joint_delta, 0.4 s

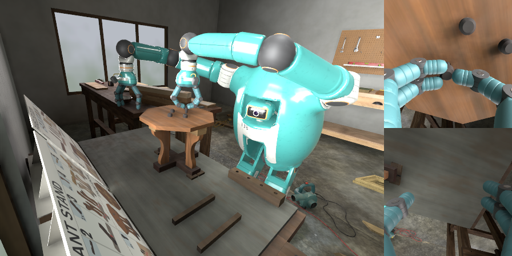R joints 100 86 -73 82 102 -94 87, 517 -430 1018, 0 1 -100, 38 -93 -1, 87, tips 0 -53 145, 12 52 146, -12 52 147. L joints 128 14 -75 73 -73 92 64, 400 -164 1046, 2 0 -100, 92 -39 2, 7, tips 0 13 129, 12 -9 130, -12 -13 131. Torso joints 443. Base. Camera 872 388 1248, -63 -69 -36, -75 66 5

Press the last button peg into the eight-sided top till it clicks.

R501499500499500499500501t500500500i500500500m500500500 L485497490509490487504493t500481486i500509497m500521486 B500500500
